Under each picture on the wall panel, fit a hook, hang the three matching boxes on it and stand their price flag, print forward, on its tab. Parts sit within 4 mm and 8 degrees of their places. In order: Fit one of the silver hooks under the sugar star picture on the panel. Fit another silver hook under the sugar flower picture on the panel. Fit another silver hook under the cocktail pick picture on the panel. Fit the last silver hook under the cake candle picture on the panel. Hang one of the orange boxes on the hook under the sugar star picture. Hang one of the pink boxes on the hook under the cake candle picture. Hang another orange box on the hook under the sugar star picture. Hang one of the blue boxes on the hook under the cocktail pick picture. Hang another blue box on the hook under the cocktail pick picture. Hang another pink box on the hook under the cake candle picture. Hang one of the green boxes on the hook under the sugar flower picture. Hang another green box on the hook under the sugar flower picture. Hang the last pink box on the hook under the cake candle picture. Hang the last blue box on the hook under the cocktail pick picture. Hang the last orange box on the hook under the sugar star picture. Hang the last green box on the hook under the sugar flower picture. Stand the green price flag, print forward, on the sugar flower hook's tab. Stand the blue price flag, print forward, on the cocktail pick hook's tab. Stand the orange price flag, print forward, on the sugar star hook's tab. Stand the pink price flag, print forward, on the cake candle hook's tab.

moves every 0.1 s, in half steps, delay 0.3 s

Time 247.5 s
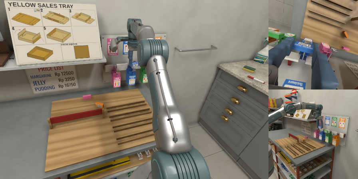C535 R504611483500600501406500465056e522550388

hold
hold
hold
hold
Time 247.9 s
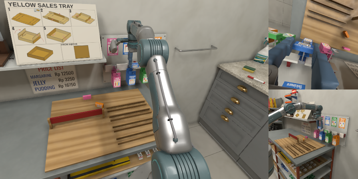C535 R503613483500600501406500465056e522550388

hold
R498498494
R497498492
hold
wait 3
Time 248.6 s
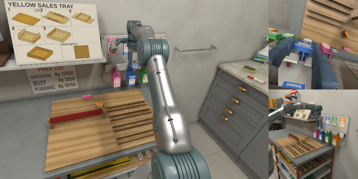C535 R503613482500600501406500465056e522549388

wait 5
R499504496
R499512496500502500500
R499514498
R499512498
hold
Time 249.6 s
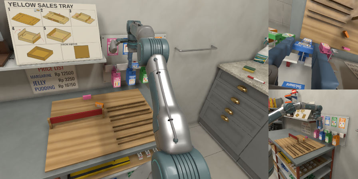C535 R503613482500600502406500465056e522548388

R499500496
hold
hold
hold
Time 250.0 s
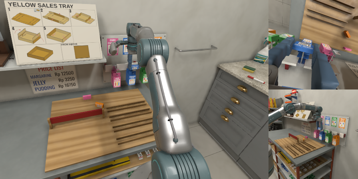C535 R503616482500600501406500466056e521549388

R499506496
R499512496500500500510
R499510496500500500509
hold
hold
